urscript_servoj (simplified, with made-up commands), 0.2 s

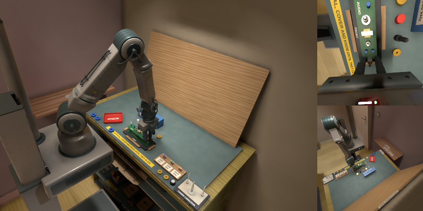R joints 25 34 13 132 -27 16 -79, 417 -84 889, 0 0 -100, 100 3 0, 26. Torso joints 597. Base. Camera -179 -739 1700, 59 58 -56, 73 -68 7
servoj([0.4284, 0.6012, 0.2222, 2.3023, -0.4753, 0.2760, -1.3872])
rq_move(194)
set_torso([0.597])
set_base([0.000, 0.000, 0.0000])

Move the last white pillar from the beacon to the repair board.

servoj([0.4297, 0.6007, 0.2231, 2.3025, -0.4750, 0.2771, -1.3882])
rq_move(233)
